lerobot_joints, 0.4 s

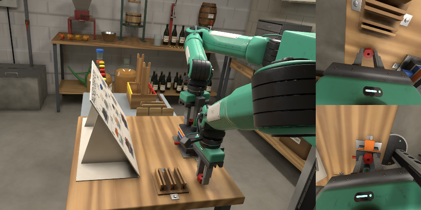R joints 90 55 -103 135 -99 81 149, 399 -213 96, 0 0 -100, -93 -36 0, 30. L joints 98 17 -122 118 82 -61 109, 417 34 22, 1 2 -100, 14 -99 -2, 30. Torso joints 662. Camera 708 642 529, -18 -90 -39, -98 15 10
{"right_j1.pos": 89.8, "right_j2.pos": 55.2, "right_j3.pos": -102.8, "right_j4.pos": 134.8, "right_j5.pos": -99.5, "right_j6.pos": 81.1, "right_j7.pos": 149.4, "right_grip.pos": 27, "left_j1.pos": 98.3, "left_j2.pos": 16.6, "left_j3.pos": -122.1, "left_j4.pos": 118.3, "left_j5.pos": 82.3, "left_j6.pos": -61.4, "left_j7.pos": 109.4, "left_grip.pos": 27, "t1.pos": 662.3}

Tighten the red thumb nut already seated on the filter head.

{"right_j1.pos": 89.9, "right_j2.pos": 55.1, "right_j3.pos": -102.7, "right_j4.pos": 134.7, "right_j5.pos": -99.3, "right_j6.pos": 81.1, "right_j7.pos": 149.4, "right_grip.pos": 41, "left_j1.pos": 98.2, "left_j2.pos": 16.6, "left_j3.pos": -122.1, "left_j4.pos": 118.3, "left_j5.pos": 82.3, "left_j6.pos": -61.3, "left_j7.pos": 109.4, "left_grip.pos": 19, "t1.pos": 662.4}
